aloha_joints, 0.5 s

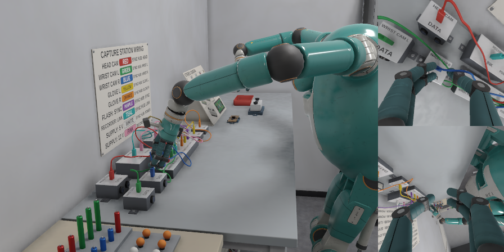R joints 67 91 -65 91 -33 77 16, 415 -308 1006, -12 74 -67, -97 7 24, 23, tips 0 -21 145, 12 19 147, -12 19 147. L joints 77 75 -79 81 -96 48 -34, 609 415 888, 44 -1 -90, 43 -87 23, 19, tips 0 20 145, 12 -16 146, -12 -16 147. Torso joints 475. Base. Camera 229 1506 1275, 23 -94 -24, -97 -23 -3
[1.337, 1.311, -1.385, 1.408, -1.678, 0.840, -0.586, 0.15, 0.000, 0.020, 0.145, 0.012, -0.016, 0.146, -0.012, -0.016, 0.147, 1.171, 1.585, -1.127, 1.597, -0.583, 1.341, 0.277, 0.18, 0.000, -0.021, 0.145, 0.012, 0.019, 0.147, -0.012, 0.019, 0.147, 0.475, 0.000, 0.000, 0.000]

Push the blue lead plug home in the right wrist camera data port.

[1.270, 1.459, -1.386, 1.643, -1.886, 0.666, -0.478, 0.13, 0.000, 0.018, 0.146, 0.012, -0.016, 0.146, -0.012, -0.015, 0.147, 1.169, 1.582, -1.129, 1.595, -0.583, 1.341, 0.277, 0.18, 0.000, -0.020, 0.145, 0.012, 0.019, 0.147, -0.012, 0.020, 0.147, 0.475, 0.000, 0.000, 0.000]
